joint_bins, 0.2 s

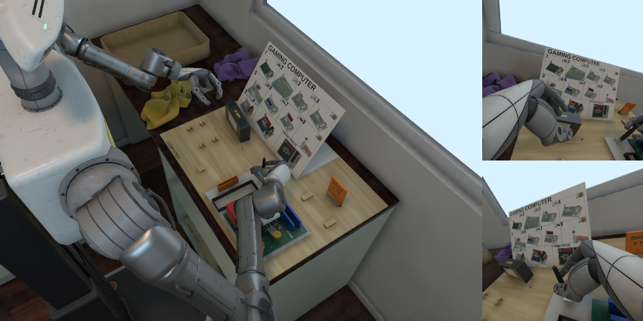R joints 19 33 -58 100 7 -24 95, 556 2 104, -1 79 -62, 100 2 0, 6, tips 16 35 135, 17 66 136, 7 47 80, -11 43 71. L joints 7 71 -47 110 1 -4 118, 534 298 185, 12 -76 -64, -99 -16 0, 33, tips 14 -26 134, 25 -75 135, 7 -75 135, -11 -43 71. Torso joints 886. Base. Camera 81 -602 1133, 33 51 -79, 84 -53 0

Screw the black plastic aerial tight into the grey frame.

128 127 129 127 127 130 128 0 129 133 128 129 122 128 128 128 128 128 128 128 128 128 128 128 128 128 128 80 128 128 128 128 128 128 128 128 128 128 128 128 128 128 128 128
